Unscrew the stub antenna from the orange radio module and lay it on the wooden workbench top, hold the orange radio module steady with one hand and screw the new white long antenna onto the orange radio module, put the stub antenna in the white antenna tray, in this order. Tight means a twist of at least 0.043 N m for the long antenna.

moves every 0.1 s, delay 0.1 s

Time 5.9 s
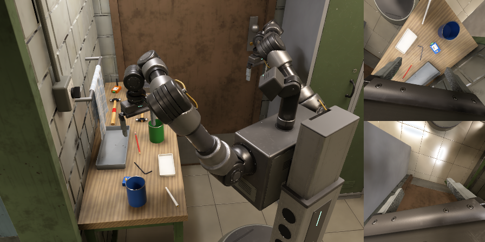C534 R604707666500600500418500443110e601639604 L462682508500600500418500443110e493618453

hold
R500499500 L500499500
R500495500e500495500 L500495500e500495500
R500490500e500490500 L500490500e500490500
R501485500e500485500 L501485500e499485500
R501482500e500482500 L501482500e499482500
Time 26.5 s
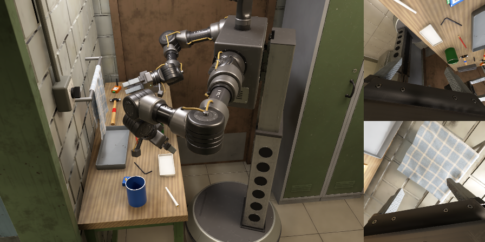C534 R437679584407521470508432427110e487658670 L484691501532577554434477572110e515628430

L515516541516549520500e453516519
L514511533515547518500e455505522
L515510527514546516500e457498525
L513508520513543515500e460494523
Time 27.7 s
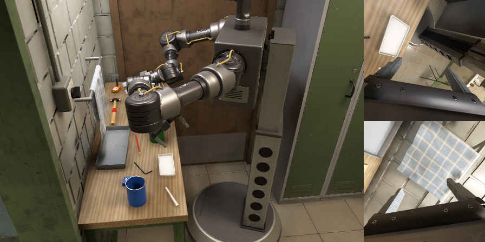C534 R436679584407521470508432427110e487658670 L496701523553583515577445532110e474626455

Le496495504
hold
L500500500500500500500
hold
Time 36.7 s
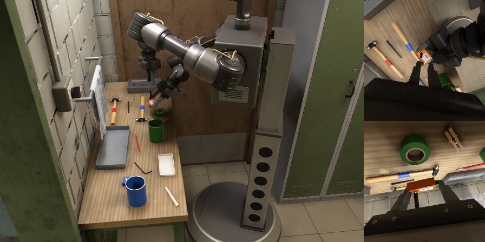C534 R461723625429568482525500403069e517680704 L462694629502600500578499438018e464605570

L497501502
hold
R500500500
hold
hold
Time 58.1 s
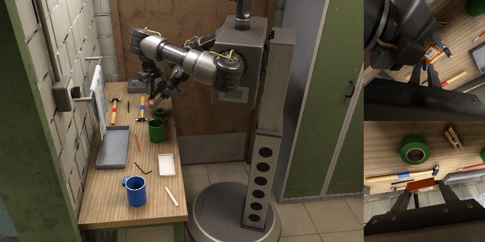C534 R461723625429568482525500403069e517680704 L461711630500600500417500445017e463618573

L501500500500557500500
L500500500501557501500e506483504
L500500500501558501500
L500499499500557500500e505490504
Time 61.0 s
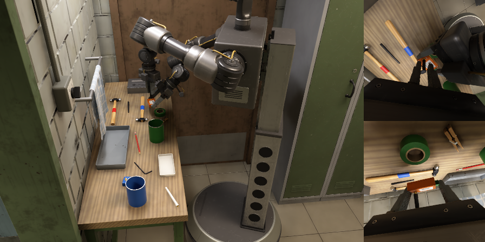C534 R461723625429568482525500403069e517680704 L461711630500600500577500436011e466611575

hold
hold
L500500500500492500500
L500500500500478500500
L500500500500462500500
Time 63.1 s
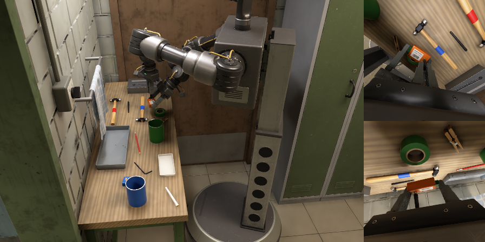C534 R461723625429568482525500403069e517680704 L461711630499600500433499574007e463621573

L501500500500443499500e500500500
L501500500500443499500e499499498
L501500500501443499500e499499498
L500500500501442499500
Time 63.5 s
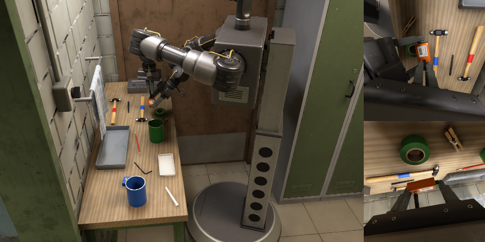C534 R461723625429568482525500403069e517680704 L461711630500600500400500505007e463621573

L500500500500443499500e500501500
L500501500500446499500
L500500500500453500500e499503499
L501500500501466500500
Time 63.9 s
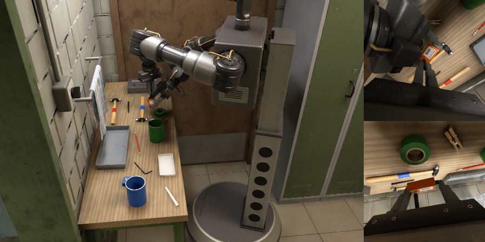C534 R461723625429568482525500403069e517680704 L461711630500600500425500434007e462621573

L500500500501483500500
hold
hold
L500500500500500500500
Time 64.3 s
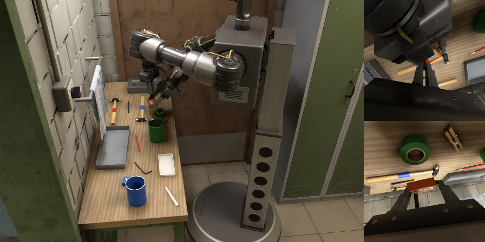C534 R461723625429568482525500403069e517680704 L461711630500600500449500414007e462623572

L501500500500500500514
L500500500500500500510
hold
hold
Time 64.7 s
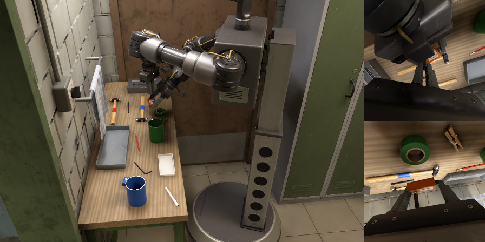C534 R461723625429568482525500403069e517680704 L461711630500600500449500414015e462623572

L500500499500503500500
L501500499500515500500
L500500500500530500500
L500500500500545500500
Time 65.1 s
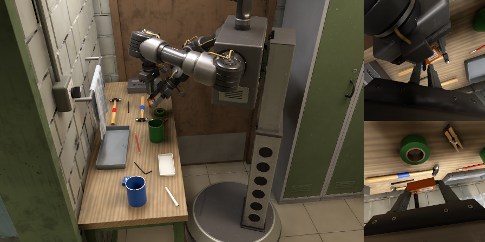C534 R461723625429568482525500403069e517680704 L461711630500600500443500418017e462623572

L500500500500553500500e504485503
L501500500500557500500
L500499500501557500500
L501499500501557500500
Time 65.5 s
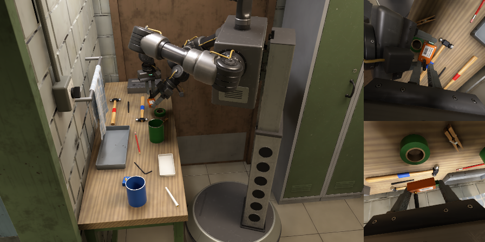C534 R461723625429568482525500403069e517680704 L461711630500600500402500481017e464616574

L500500500500557501500e507484505
L500500500500558501500
L500500500500558501500e505491504
L500499500500557500500e500499499
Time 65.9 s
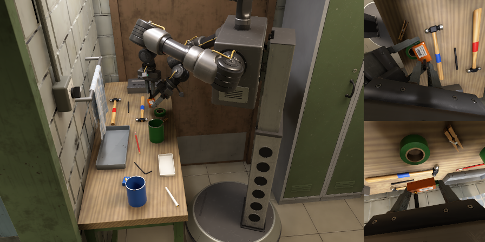C534 R461723625429568482525500403069e517680704 L461711630500600500412500547017e466612575

L500500500500556500500e499502499
L500500500500557500500e499500498
L500500500500557501500e500500500
L501500500500557501500e499501499
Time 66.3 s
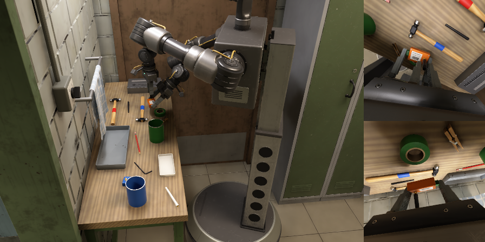C534 R461723625429568482525500403069e517680704 L461711630501600500471500596017e466612575

L501499500500557500500
L500500499500558500500e500498499
L499500500501557500500e498503498
L500500500501557500500
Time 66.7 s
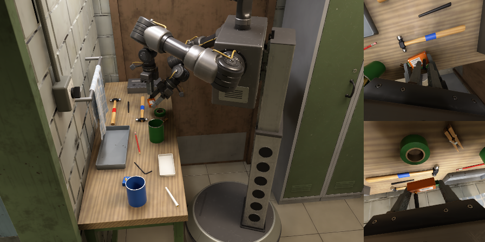C534 R461723625429568482525500403069e517680704 L461711630500600500556500583017e466612575

L500499500500557501500e500500500
L500499500500557501500e500500500
L501500500500557500500e500500500
L500500500500557500500e500500500
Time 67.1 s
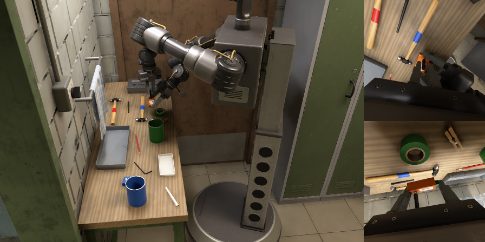C534 R461723625429568482525500403069e517680704 L461711630500600500596500529017e466612575

L500500500500556501500e499502499
L500500500500550501500
L500500499500542500500e501497500
L500499500500526500500
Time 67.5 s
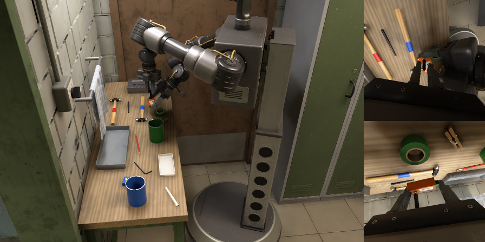C534 R461723625429568482525500403069e517680704 L461711630500600500590500456017e466611575

L500500500500511500500
hold
L501500499500500500483
hold
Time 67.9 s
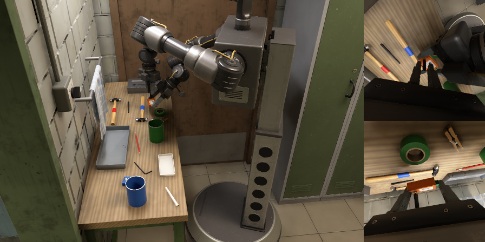C534 R461723625429568482525500403069e517680704 L461711630500600500577500436017e466611576

hold
L500500500
L500500500500497500500
L500500500500484500500
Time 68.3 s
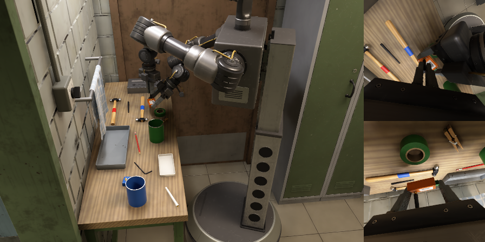C534 R461723625429568482525500403069e517680704 L461711630500600500577500436007e466611575

L500500500500469499500
L500500500500456499500
L500500499500448500500
L500500499500444500500
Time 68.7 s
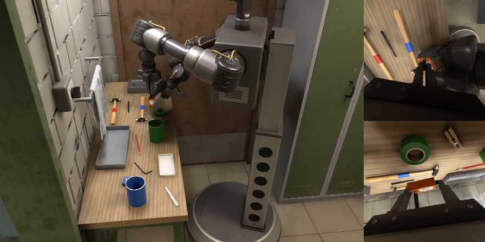C534 R461723625429568482525500403069e517680704 L461711630500600500597500477007e464615574

L501500499500443499500
L501500500500443499500
L501500500500443499500e497511498
L501500500500443499500e499503499
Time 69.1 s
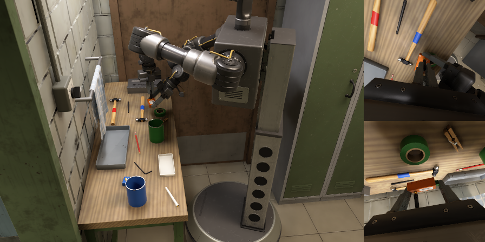C534 R461723625429568482525500403069e517680704 L461711630500600500590500543007e463620573

L501499499500442499500e500500500
L501499499500443499500e500500500
L501500500500443499500e500499500
L501500500500444499500e500500500
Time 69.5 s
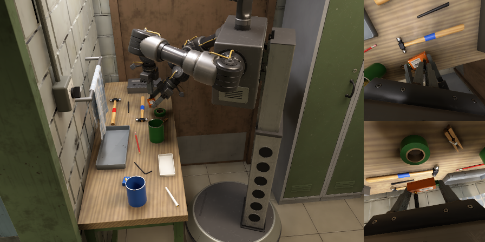C534 R461723625429568482525500403069e517680704 L461711630500600501523499597007e462621572

L501500500500443499500e500500500
L501500500500443499500e500501500
L501499500500443499500e500501500
L501500500500444499500e500501500
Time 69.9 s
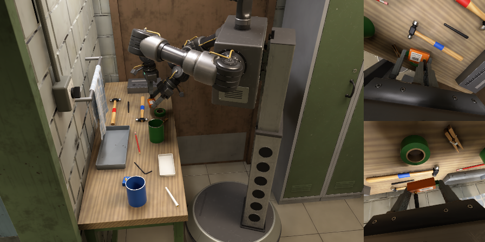C534 R461723625429568482525500403069e517680704 L461711630500600501456499590007e462621573

L501500500500443499500e500501500
L501500500500443499500e500499500
L501500500500443499500e500500500
L501500500500443499500e500500500
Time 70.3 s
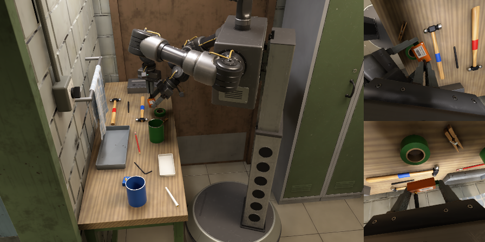C534 R461723625429568482525500403069e517680704 L461711630500600500403500523007e463621573

L500500500500444499500e500501500
L500500500501443499500e499502499
L500500500501444499500
L501500500500450499500e498505498
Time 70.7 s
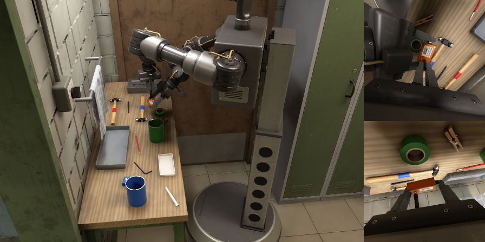C534 R461723625429568482525500403069e517680704 L461711630500600500410500457007e463621573

L501500499500458499500e500500500
L500500500500474500500
L501500500500489500500
hold
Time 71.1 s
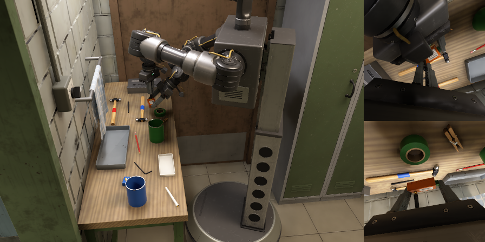C534 R461723625429568482525500403069e517680704 L461711630500600500448500415007e462622573

hold
L500500500500500500515
L500500500500500500510
hold
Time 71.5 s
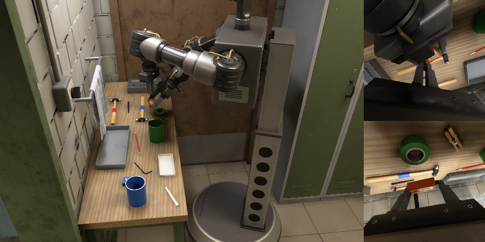C534 R461723625429568482525500403069e518680704 L461711630500600500449500414017e462622573

hold
L500500499500503500500
L500500499500515500500
L500500500500530500500
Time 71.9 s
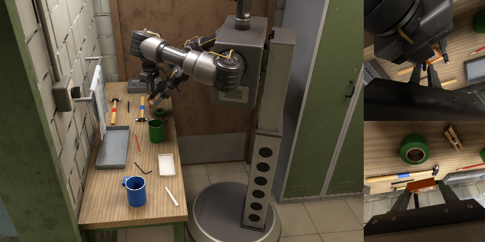C534 R461723625429568482525500403069e517680704 L461711630500600500448500414017e462622573

L500499500500545500500
L501499500500553500500e504484502
L500499500500556500500
L500500500500557500500
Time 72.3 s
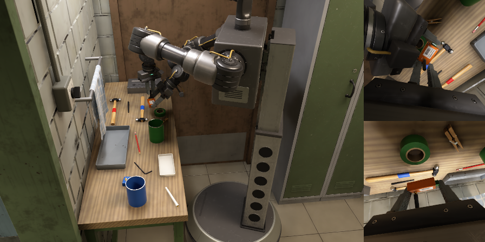C534 R461723625429568482525500403069e517680704 L461711630500600500408500462017e464617574

L500500500500558500500e507484505
L500500500500557500500
L500500500500557501500e503492501
L501499500501557501500e498500497
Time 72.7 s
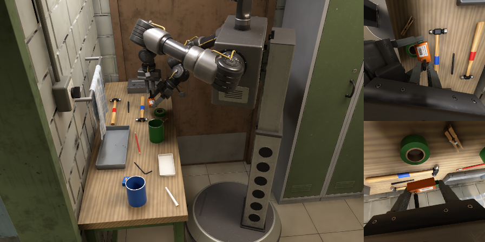C534 R461723625429568482525500403069e517680704 L461711630500600500408500539017e466612575

L500500500501557500500
L500500499500557500500e500499500
L500500500500557501500e500502501
L501499500500556501500
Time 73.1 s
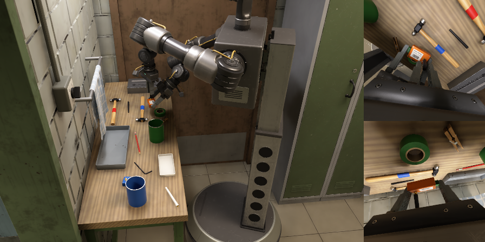C534 R461723624429568482525500403069e517680704 L461711630500600500453500589017e466611575

L500500500500557501500e501499501
L500500500500557500500e500500500
L500500500500557500500e499502499
L500500500500558500500e499500498
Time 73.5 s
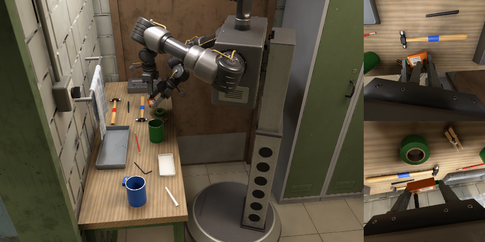C534 R461723625429568482525500403069e517680704 L461711630500600500529500596017e466611575

L500500500500557501500e499500498
L500499500500557501500e500500500
L500500500500557500500e500500500
L500500500500557500500e500500500
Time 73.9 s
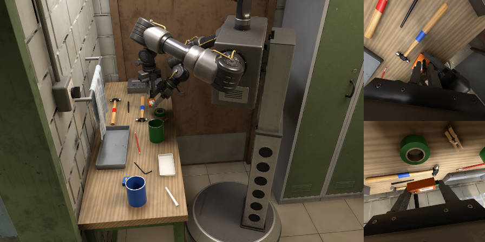C534 R461723625429568482525500403069e517680704 L461711630500600500593500538017e466612575

L500500500500557500500e500499499
L500500500500556500500e499500498
L500499500500551500500
L500500500500542501500e499501499
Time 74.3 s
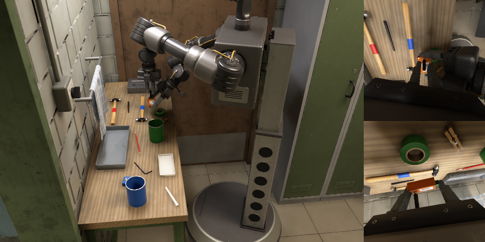C534 R461723625429568482525500403069e517680704 L461711630500600500593500463017e466611575

L501500499500526501500
hold
hold
L500500500500500499483
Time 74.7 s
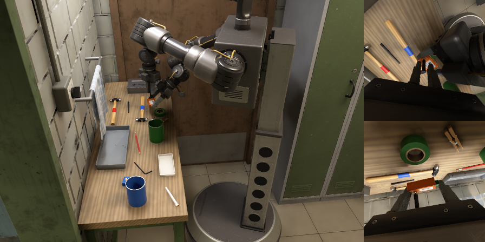C534 R461723625429568482525500403069e517680704 L461711630500600500577500436017e466612575

hold
hold
hold
L500500500500497500500
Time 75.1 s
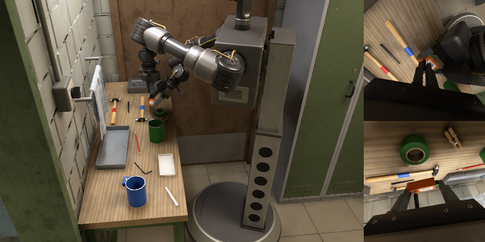C534 R461723625429568482525500403069e517680704 L461711630501600500577500436007e466612575

L500500500500484500500
L500500500500469500500
L500500500500455500500
L500500499500448500500
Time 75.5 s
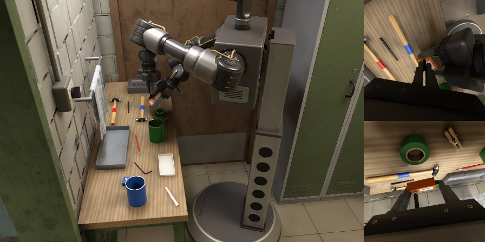C534 R461723625429568482525500403069e517680704 L461711630500600500592500460007e465615574

L501500499500444500500
L501500499500444500500
L501500500500443499500
L500500500500443499500e498506498
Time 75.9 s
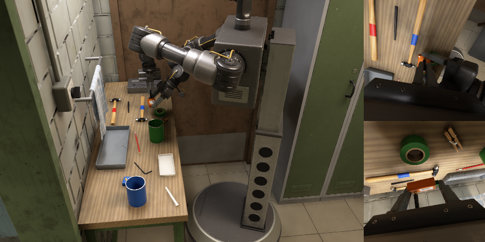C534 R461723624429568482525500403069e517680704 L461711630500600501594500534007e462621572

L500500500500443499500e500501500
L501499499500443499500e501498501
L501499499500442499500e500499500
L501499499500442499500e500500500
